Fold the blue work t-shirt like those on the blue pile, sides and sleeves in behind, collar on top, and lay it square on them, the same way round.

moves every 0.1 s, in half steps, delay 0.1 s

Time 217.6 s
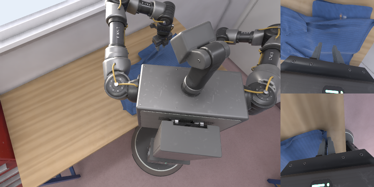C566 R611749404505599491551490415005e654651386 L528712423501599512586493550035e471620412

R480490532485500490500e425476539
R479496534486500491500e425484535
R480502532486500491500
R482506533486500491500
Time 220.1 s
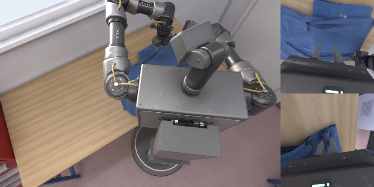C566 R599754424524588460545453424020e594661399 L528712421501599512586493550035e471620412

R496488503 L503500484
R495484506500500500503 L503500486500504500500
R492480512502500501500 L503502484499506502500
R493474514504500502503 L504502482497508501500
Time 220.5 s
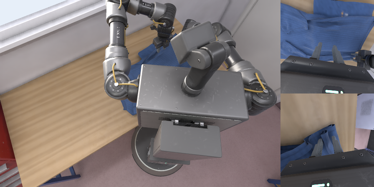C566 R598752425524588460545453424031e593660399 L528712419501599512587493549035e472619412

R493470514e504464502 L508504479496510503500
R495468511503498504500e510454507 L508504479496510503500
R496468505505492507500 L507502477497512501500
R495466502510486512500 L506502474497516501500
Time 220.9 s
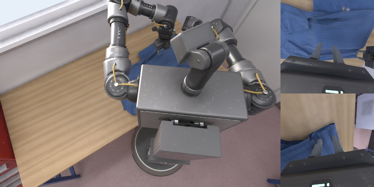C566 R597746428523590462546456423034e595651400 L530713415500599510590496543035e474620412

R495466496513482515500 L505504471495520502500
R494462495513482515500 L508504470495520502500
R494458490513482515500 L506502470495518502500
R492458489513480515503 L505504467497518501500
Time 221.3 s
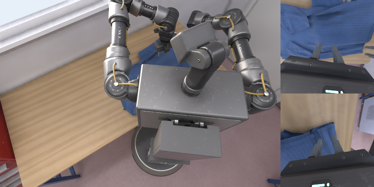C566 R596739427518594472559466426034e610639400 L531713409500600507595497532035e476620412

R493458488512480517500 L502504468497518501500
R491460487510480516500 L504504469496520500500
R493462488511480514500 L505504471495520502500
R490466488509478513500 L505504471496522503500
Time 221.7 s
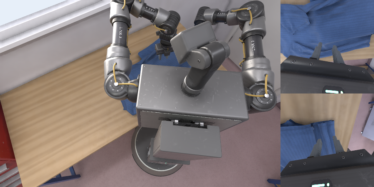C566 R594731425512598482571479433037e622630397 L531714403500600505598499519035e477620412

R493468488508474511500 L503504470497524501500
R491470487509472509500 L502504472497524501500
R491470487509470509500 L501504474497524501500
R488470488507470508500 L501506474497526501500e509498500
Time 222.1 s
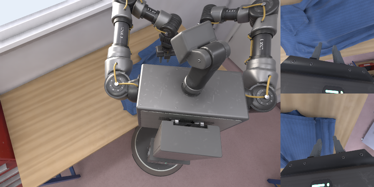C566 R593726423508599489582487444037e628626395 L532715398500600503600500506035e479621412

R488472488507470508500 L503506475496526498500e508496497
R488472488507470508500 L501506476497526501500e506500501
R489474486507472508500 L502504479497524501500e509502500
R488478488505474507500 L502504479497522501500
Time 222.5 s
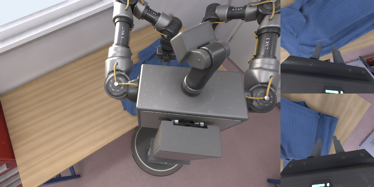C566 R590720420503600496593496464037e633619392 L532716393500600501599500486035e481621412

R492486489505482504500 L501504485498516499500
R492490494503488504500 L501504489498510499500
R495494497501494503500 L500502496500506500500
L498500499500502500500
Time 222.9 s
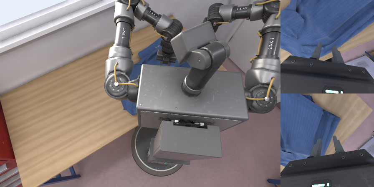C566 R589717418500600499597499474037e635617390 L533717390500600500597500476035e482621412

R501500498
hold
hold
B498500504
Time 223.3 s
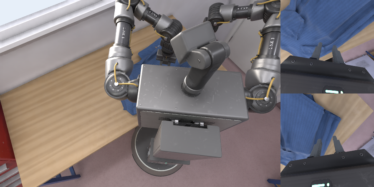C566 R589717418500600499597500475037e635617390 L533717390500600500597500476035e482621412

B494500516
B488500534
R495498497 B481499550
R492496498 L494498495 B476499562
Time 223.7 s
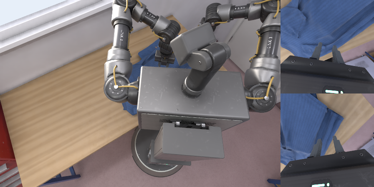C566 R584717418500600499598500479037e630617392 L529717388500600500598500480035e476621407

R493496497 B475498567
B476498566
B477499559
B480499548
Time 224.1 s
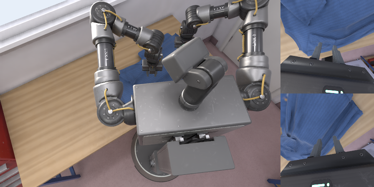C566 R557716414500600499600500499037e609617398 L509717373500600500600500500035e456621383

B486499535
L502500501 B493500518
R503502504 B498500508
L504502506 B501500510
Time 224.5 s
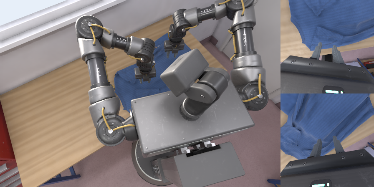C566 R544716409500600500600500510037e597617399 L501717363500600501599500511035e446621367

B501500522
L498500499 B500500534
R494496495 B500500544
B500500553
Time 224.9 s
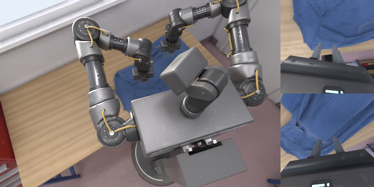C566 R535717410500600499599500517037e586617404 L495717361500600500598500518035e438621358

B500500560
R499502502 B500500567
L500500500 B500500573
B500500577
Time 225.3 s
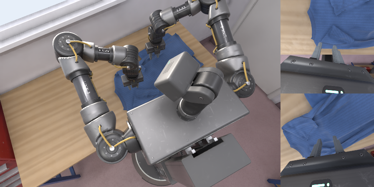C566 R510717407500600499594500535037e560617411 L480717352500600500593500536035e424621337

B500500579
B500500581
B500500580
B500500578
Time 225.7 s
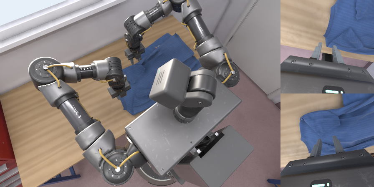C566 R480717396501600499583500556037e527617412 L464717336500600500582500557035e413621308

B500500574
B500500570
B500500564
B500500557
